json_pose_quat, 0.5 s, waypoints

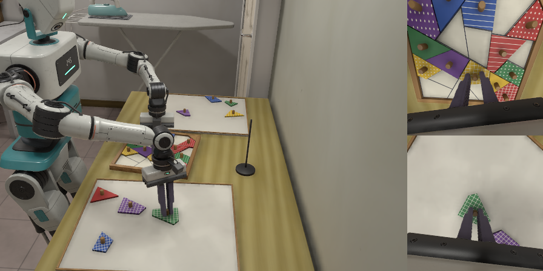R 565 -399 31, 6 -10 -99, -87 -50 0, 12. L 485 -72 35, 1 -13 -99, 99 12 0, 24. Base. Camera 692 -1270 832, -2 86 -51, 100 5 4
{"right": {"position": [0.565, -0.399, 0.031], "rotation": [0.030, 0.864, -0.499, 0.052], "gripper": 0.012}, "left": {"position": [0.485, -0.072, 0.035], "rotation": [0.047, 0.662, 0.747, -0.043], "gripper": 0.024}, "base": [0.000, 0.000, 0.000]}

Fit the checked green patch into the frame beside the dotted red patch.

{"right": {"position": [0.565, -0.374, 0.075], "gripper": 0.000}, "left": {"position": [0.489, -0.051, 0.074]}, "base": [0.000, 0.000, -0.001]}
